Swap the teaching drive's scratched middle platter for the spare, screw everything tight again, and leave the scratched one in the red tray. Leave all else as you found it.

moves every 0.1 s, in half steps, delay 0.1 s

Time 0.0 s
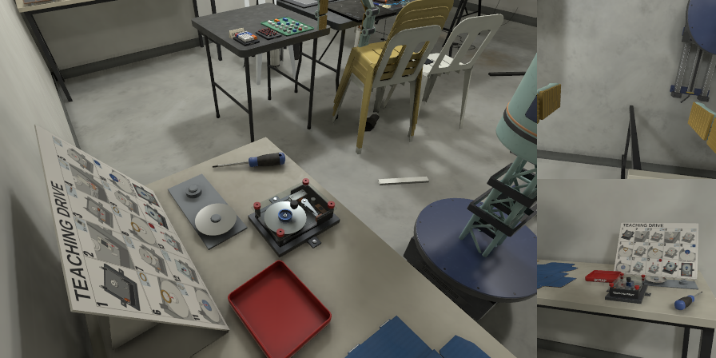C543 R556589512500600500555500416176e605399490

hold
B495500500
B484500500
B473500500
B469500500
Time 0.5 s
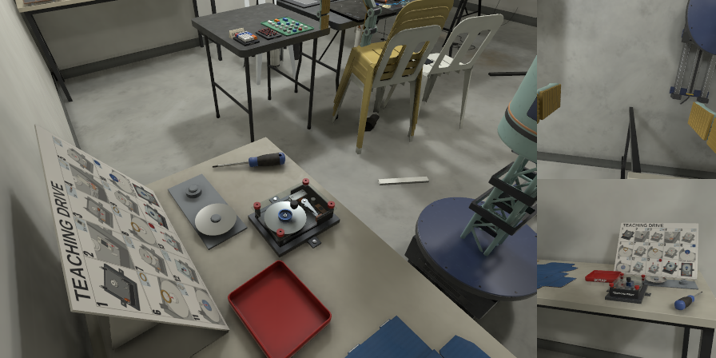C543 R561589515500600500555500416176e609400493

B477500500
hold
hold
hold
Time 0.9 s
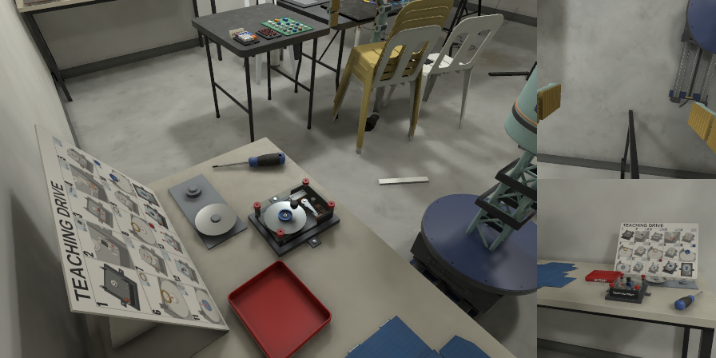C543 R566589519500600500555500416176e615399497

hold
hold
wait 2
R500498500
Re508504497
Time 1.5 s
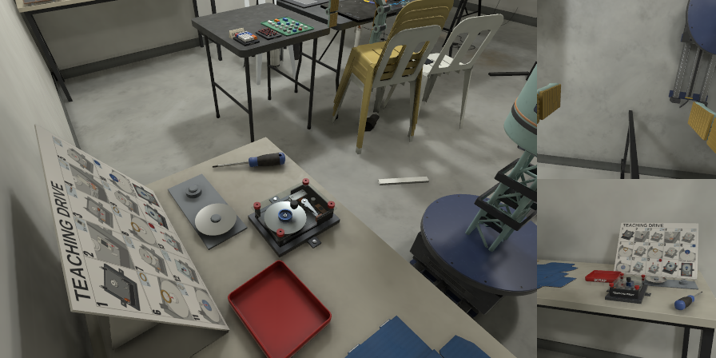C543 R566589518500600500555500416176e615399496

Re515508493
Re519510491
Re521510491
Re523512490
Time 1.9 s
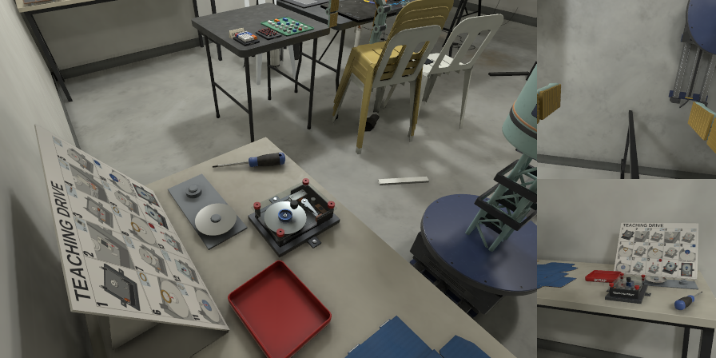C543 R566589518500600500555500416176e618401495

Re525516490
Re527518488
Re527518488
Re527518488
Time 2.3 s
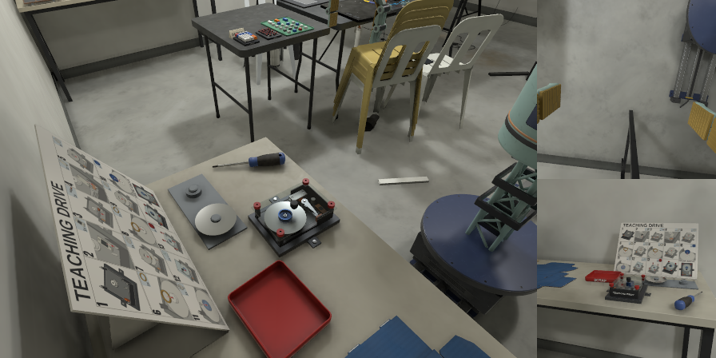C543 R566589518500600500555500416176e624405492

Re527520488
Re527522488
Re525522488
Re523520490
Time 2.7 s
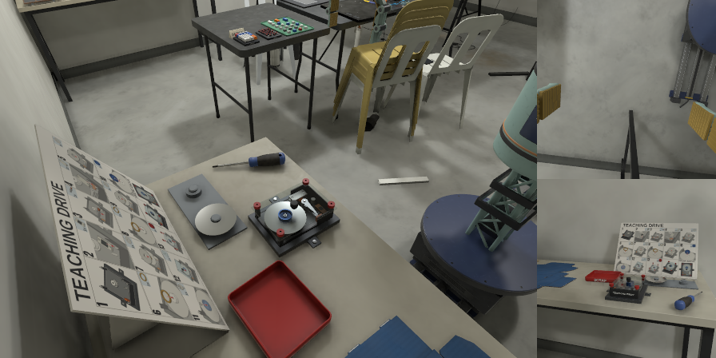C543 R566589518500600500555500416176e629409490

Re519518491
Re515516493
R500502500e510514495
Re508510497
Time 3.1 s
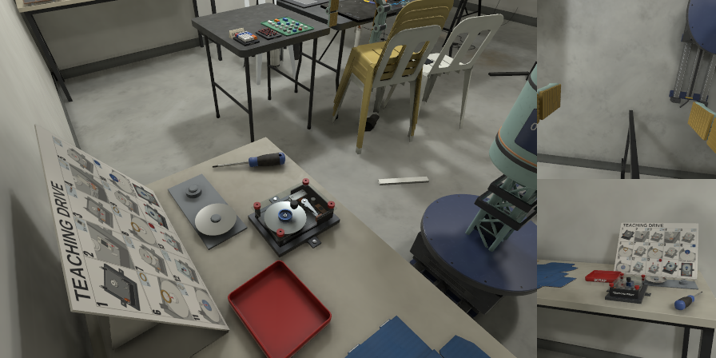C543 R566589518500600500555500416176e633412488

hold
hold
hold
hold
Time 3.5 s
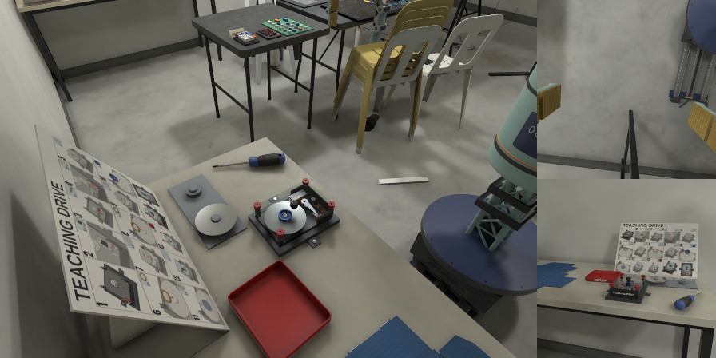C543 R566589518500600500555500416176e634413488

hold
R494506475500506500460
R488512447500514500460
R482518418500522500460
R479520404500526500460
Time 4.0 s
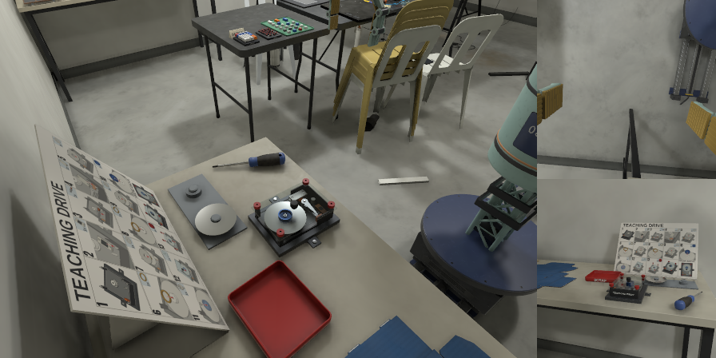C543 R564591511500600500549500413159e631413483

R476520396500530500460
R474522392498534500460
R476522392498538502460
R476522390496538502460
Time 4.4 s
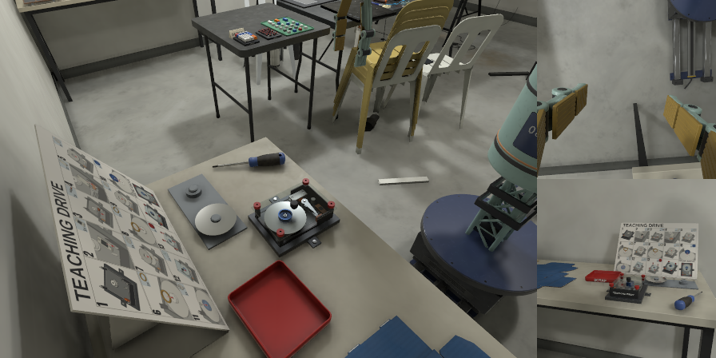C543 R559595489501600501527501404102e625415470

R476520390496538502460
R472522392496540502460
R474522390496542502464
R476522390496542502500
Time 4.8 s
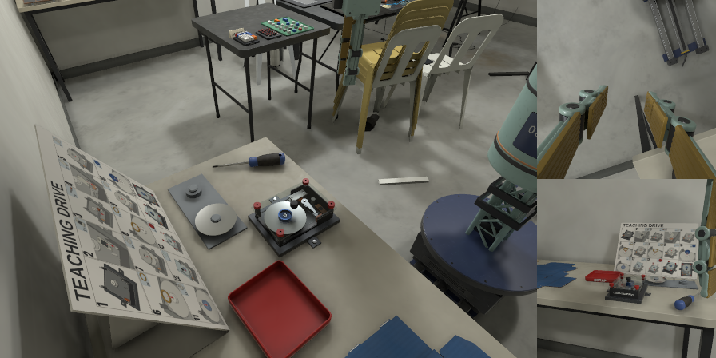C543 R553600463500600502494502400037e619418457

R476522390496544502500
R474522390496544502500
R474524390496544502500
R474522392496542502500
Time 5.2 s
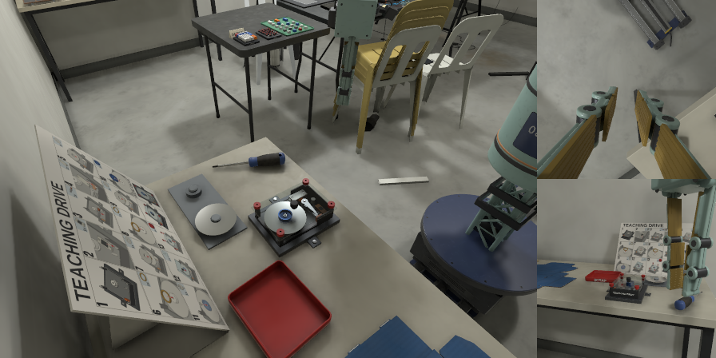C543 R548604443500600502466502406030e613422443

R474522390496542502500
R474522390496542502500
R474522390496542502500
R474522392496540502500
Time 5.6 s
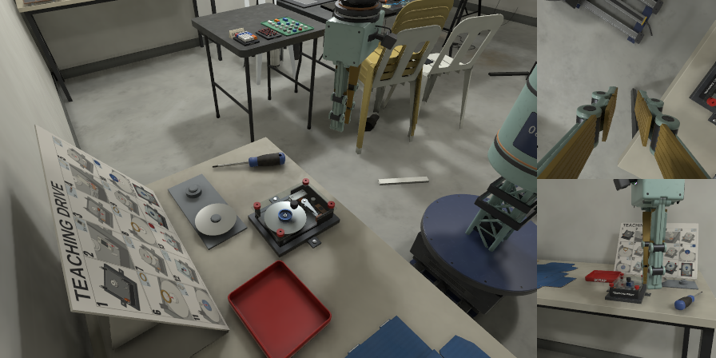C543 R543609419501600502438502421030e608428429

R474522390496540502500
R474522390496538502500
R474522390496536502500
R474522392496534502500
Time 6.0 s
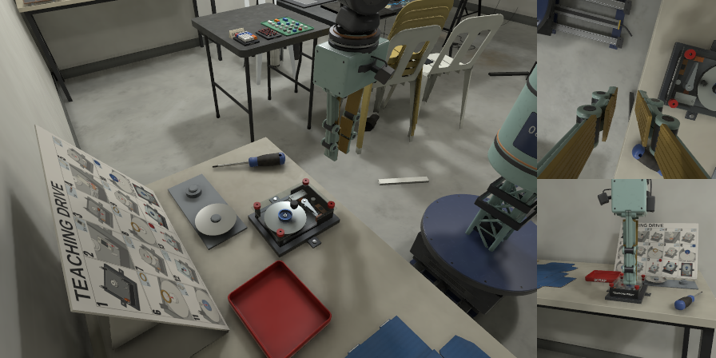C543 R538614396501600502418502442030e604436414

R475522398496532504500
R477520408496528504500
R481514426496520502500
R486510449496512502500
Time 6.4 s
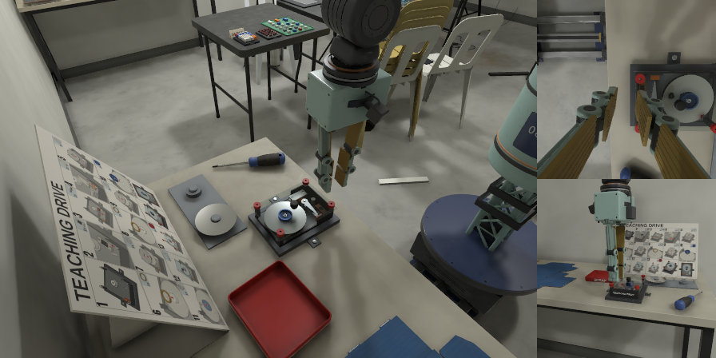C543 R533618376501600502408501462030e601443402

R492504475496506502500
hold
hold
hold
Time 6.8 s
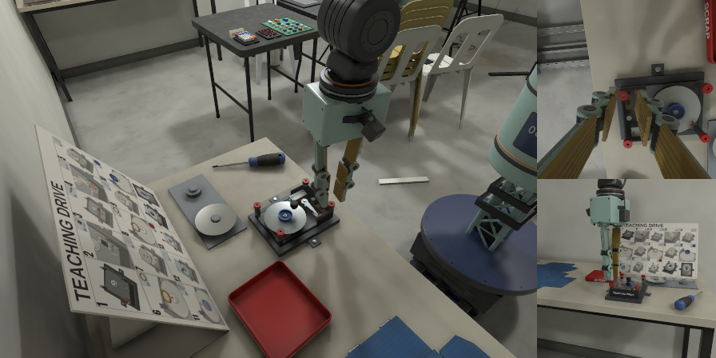C543 R532619371500600501406501466030e601444401

R506516504
R510530507
R506532504
R502520502
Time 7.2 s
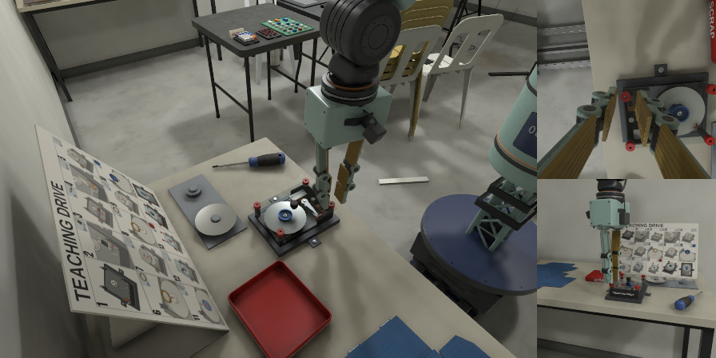C543 R533623372500600500406500465030e599446401

R500510500
hold
hold
R500500500500500500479
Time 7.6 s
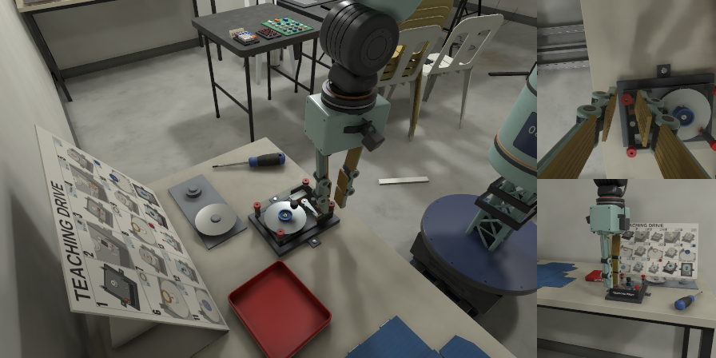C543 R533625372500600500406500465030e599447400

hold
hold
hold
hold
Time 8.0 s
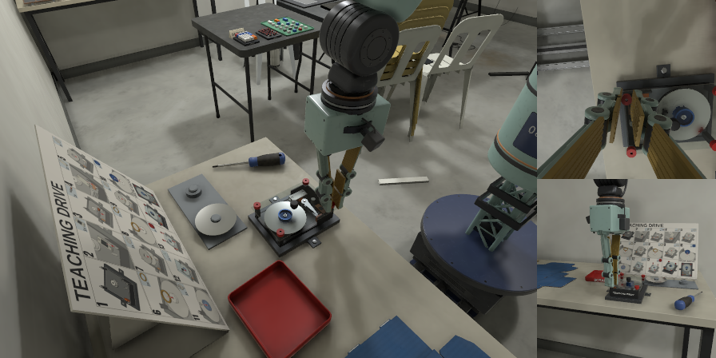C543 R533625372500600500406500465015e599447400

hold
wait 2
R500498500500466502500
R500498500500432500500
R500498500500418500500
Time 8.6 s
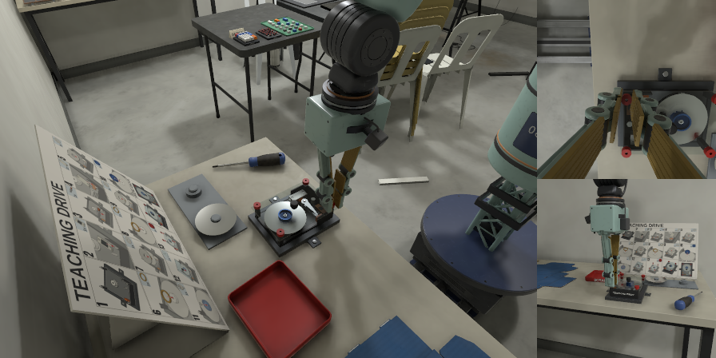C543 R533625372500600500417500444015e599447400

R500498500500418500500
R500500500500418500500
R500500500500416500500
R500500500500416500500
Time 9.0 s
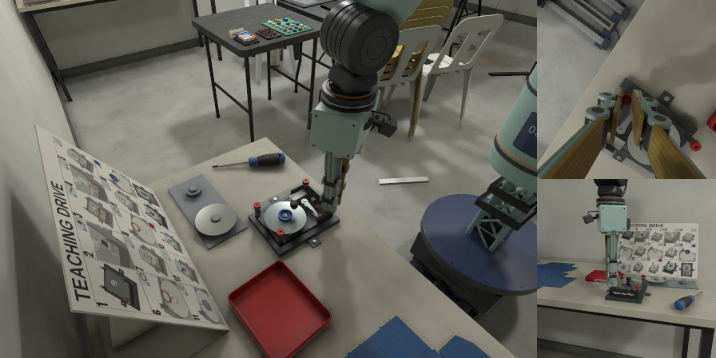C543 R533625372500600500465500406015e599447400

R502500500500418500500
R502500500500418500500
R502500500500418500500
R500500500500418500500
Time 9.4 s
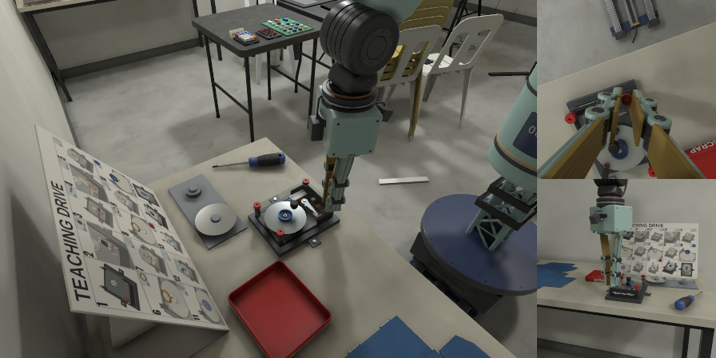C543 R533625372500600500533500406015e599447400

R500500500500418500500
R500500500500418500500
R502500500500416500500
R502500500500418500500
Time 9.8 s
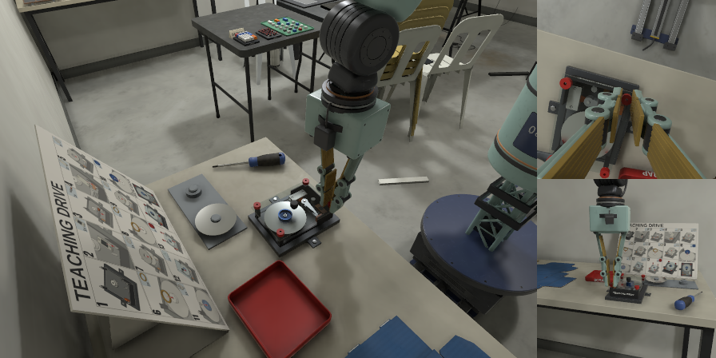C543 R533625372500600500581500442015e599447400

R500500500500418500500
R500500502500418500500
R500500502500418500500
R500500500500416500500
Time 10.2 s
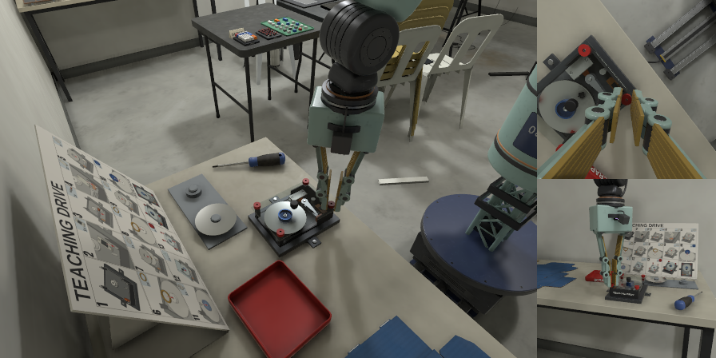C543 R533625372500600500600500491015e599447400

R500500500500416502500
R500500500500418502500
R500500500500418500500
R500500500500418500500
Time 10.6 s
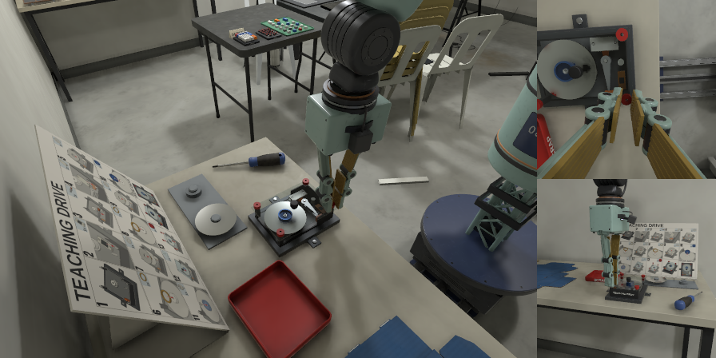C543 R533625372500600500586500551015e599447400

R500500502500418500500
R500500502500416500500
R500500500500416500500
R500500500500418502500
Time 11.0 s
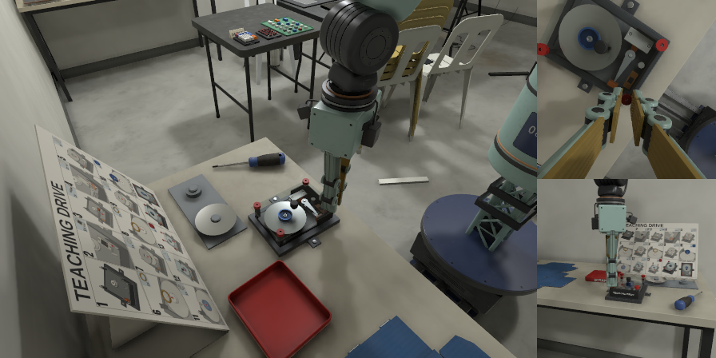C543 R533625372500600500534500594015e599447401

R500500500500418502500
R500500500500418500500
R500500500502430500500
R500500500502462500500
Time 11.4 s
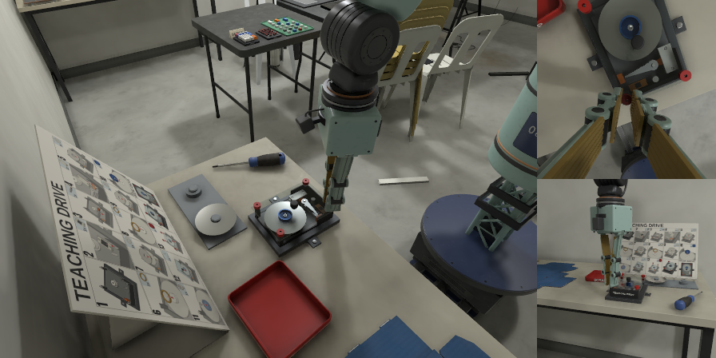C543 R533625372500600500484500599015e599447401

hold
hold
R500500500500500500510
R500500500500500500508
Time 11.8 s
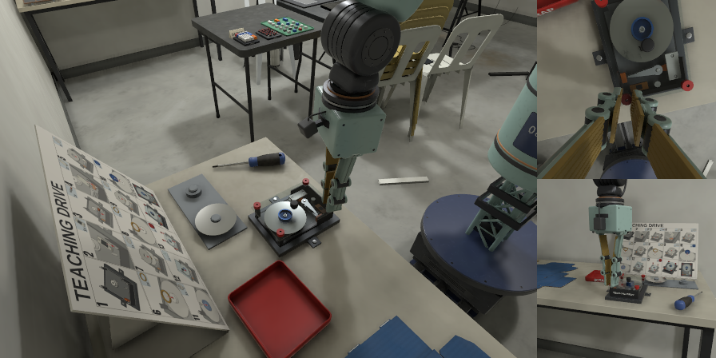C543 R533625372500600500479500598015e599447400

hold
hold
R500500500500502500500
R500500500500528500500
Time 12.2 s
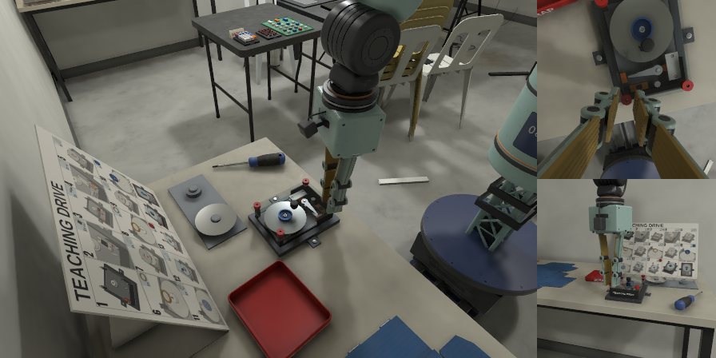C543 R533625372500600500482500598023e599447400

R500500500500560500500
R500500500500578500500
R500500500498584500500
R500500500498584500500
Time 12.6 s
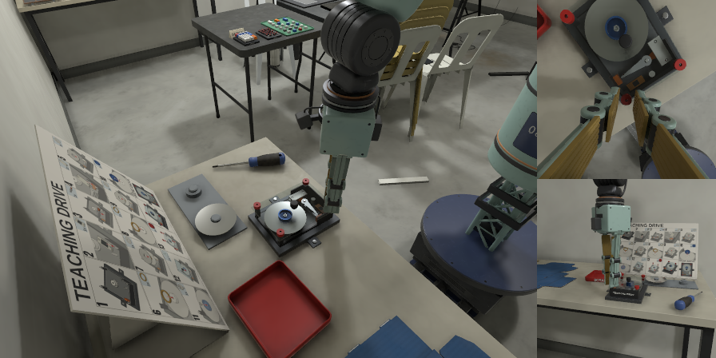C543 R533625372500600500531500595023e599447400

R500500502500584500500
R500500500500584500500
R500500500500582500500
R500500500500582500500
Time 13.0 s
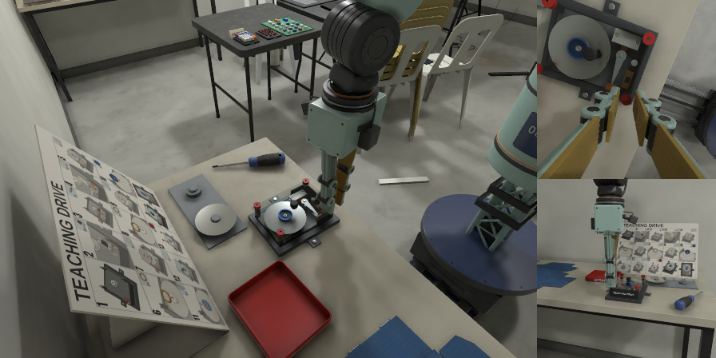C543 R533625372500600500581501559023e599447401

R500500500500584500500
R500500500500584500500
R500498500500584500500
R500500500500582500500
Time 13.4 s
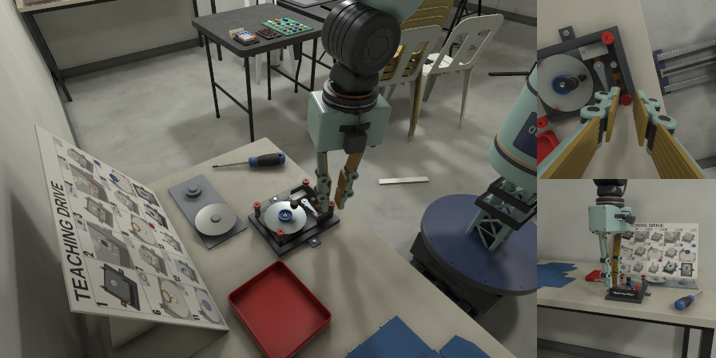C543 R533625372499600500600501501023e599446400

R500500500500582500500
R500500500500584500500
R500500500498584500500
R500500500498582500500
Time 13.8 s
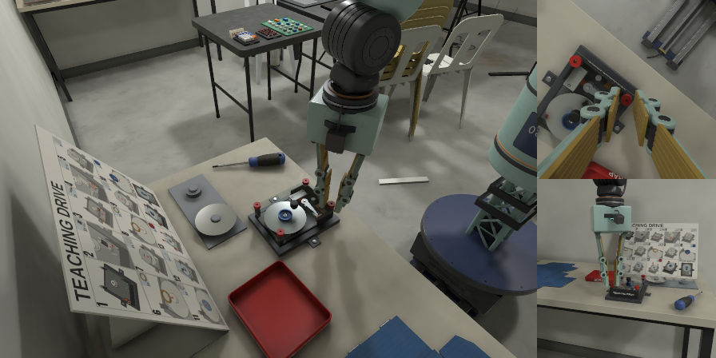C543 R533625372499600500582500443023e599446400

R500500500500582498500
R500500498500584498500
R500500500500584500500
R500500500500582500500
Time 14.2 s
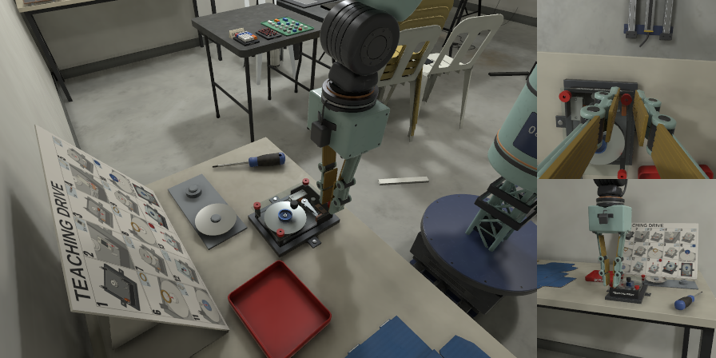C543 R533625372500600500533500406023e599447400

R500500500500582500500
R500500500500584500500
R500500500500584500500
R500500500500584500500
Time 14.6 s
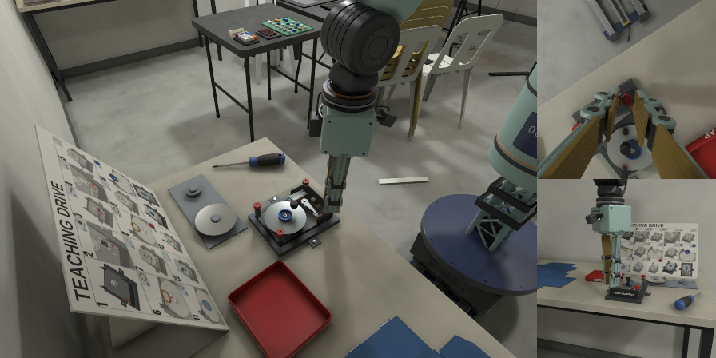C543 R533625372500600500472500404023e599447400

R500500500500582500500
R500500500500582500500
R500500500500584500500
R500500500500584500500
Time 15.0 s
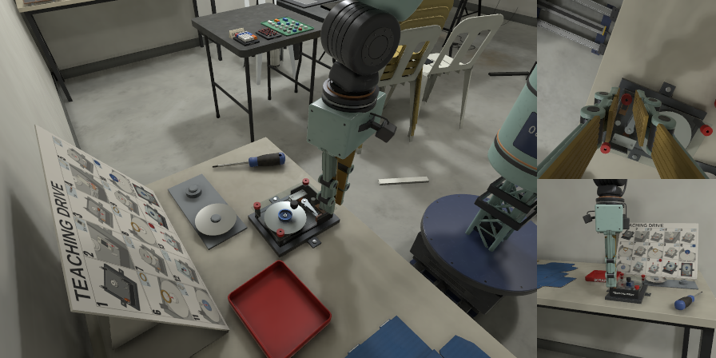C543 R533625372500600500422500438023e599447400

R500500500498584500500
R500500500498582500500
R500500500500582500500
R500498500500584500500
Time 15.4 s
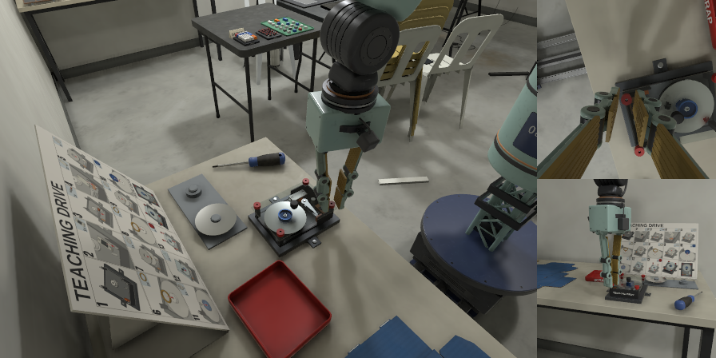C543 R533625372500600500400500495023e599447401

R500500500500584500500
R500500500500582500500
R500500500500582500500
R500500500500584500500
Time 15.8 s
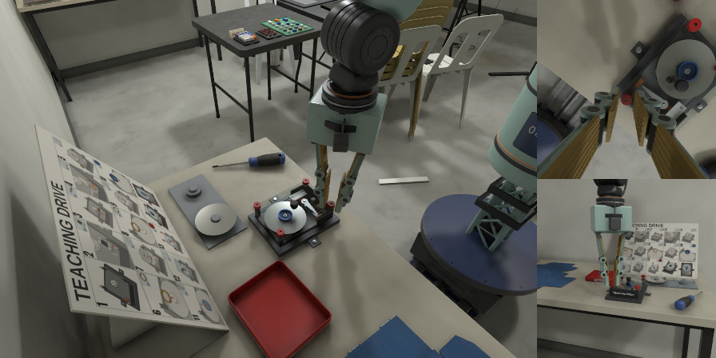C543 R533625372500600500416500554023e599447400

R500500500500578500485
R500500500500548500500
R500500500500518500500
hold
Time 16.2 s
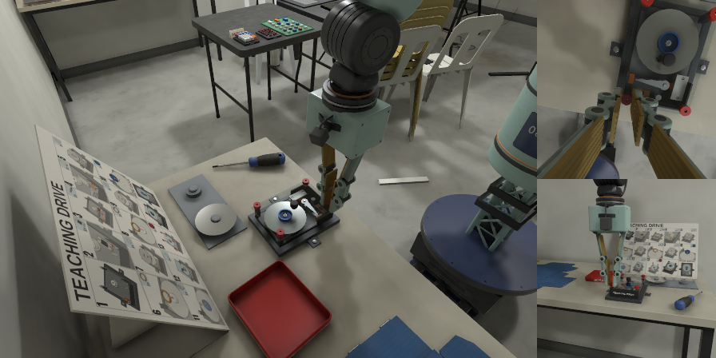C543 R533625372500600500442500581015e599447400

R500500500500492500500
R500500500500464500500
R500500500500434500500
R500500500500420500500
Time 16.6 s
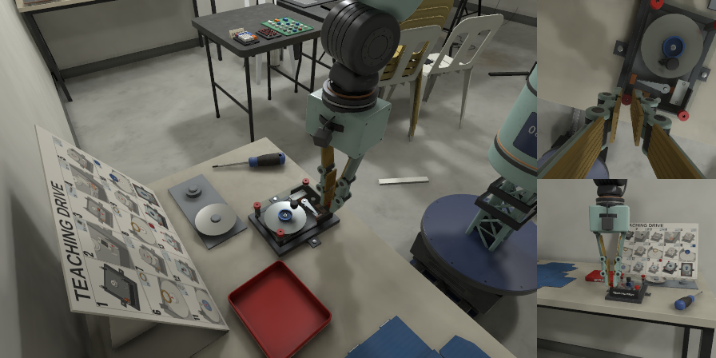C543 R533625372500600500423500564015e599447400

R500500500500418500500
R500500500500416500500
R500500500500416500500
R500500500500416500500
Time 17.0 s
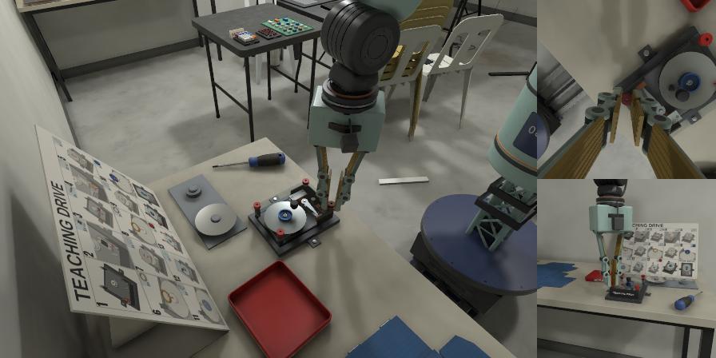C543 R533625372500600500400500507015e599447401

R500500500500416500500
R500500500500418500500
R500500500500418500500
R500500500500416500500
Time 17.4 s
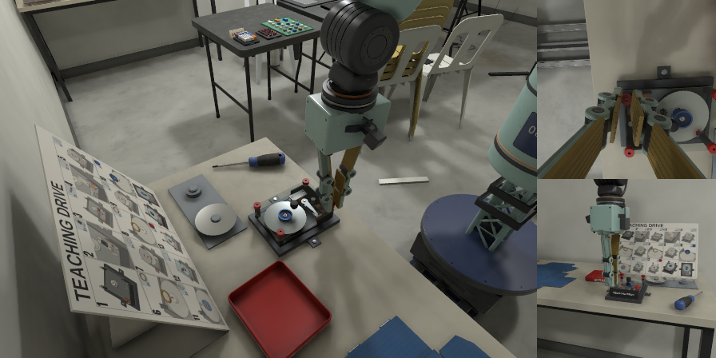C543 R533625372500600500414500448015e599447401

R500500500500416500500
R500500500500418502500
R500500500500418502500
R500500500500416500500
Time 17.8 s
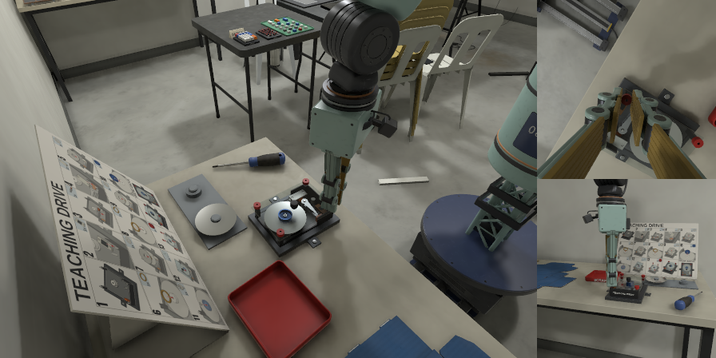C543 R533625372499600500460499408015e599446401

R500500500502416500500
R500500500502416500500
R500500500500416500500
R500500500500418500500
